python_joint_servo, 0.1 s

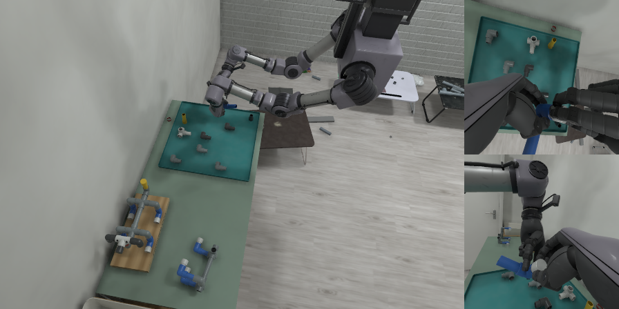R joints 35 -7 72 58 -83 -36, 594 2 279, -19 60 -78, 60 70 39, 18, tips 15 29 124, 22 62 125, 5 63 125, -12 42 56, -28 40 51. L joints 44 -14 59 16 -102 57, 586 30 249, -47 -72 -52, -53 -24 81, 25, tips 13 -28 123, 22 -66 126, 5 -69 127, -12 -43 56, -28 -40 51. Torso joints 586. Base. Camera 393 1157 1428, 7 -57 -82, -99 -16 3
right.servo_j([0.605, -0.121, 1.258, 1.007, -1.450, -0.635])
right.gripper.move(0.018)
right.move_thumb(0.015, 0.029, 0.124)
right.move_index(0.022, 0.062, 0.125)
right.move_middle(0.005, 0.063, 0.125)
right.move_ring(-0.012, 0.042, 0.056)
right.move_little(-0.028, 0.040, 0.051)
left.servo_j([0.761, -0.236, 1.026, 0.277, -1.774, 0.998])
left.gripper.move(0.025)
left.move_thumb(0.013, -0.028, 0.123)
left.move_index(0.022, -0.066, 0.126)
left.move_middle(0.005, -0.069, 0.127)
left.move_ring(-0.012, -0.043, 0.056)
left.move_little(-0.028, -0.040, 0.051)
torso.move(0.586)
base.move(0.000, 0.000, 0.000)

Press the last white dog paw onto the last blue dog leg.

right.servo_j([0.593, -0.134, 1.242, 1.000, -1.439, -0.650])
right.gripper.move(0.003)
right.move_thumb(0.022, 0.078, 0.095)
right.move_index(0.020, 0.034, 0.112)
right.move_middle(0.005, 0.036, 0.110)
right.move_ring(-0.012, 0.043, 0.055)
right.move_little(-0.027, 0.039, 0.051)
left.servo_j([0.774, -0.246, 1.027, 0.286, -1.777, 1.002])
left.gripper.move(0.009)
left.move_thumb(0.022, -0.073, 0.098)
left.move_index(0.020, -0.038, 0.114)
left.move_middle(0.005, -0.038, 0.111)
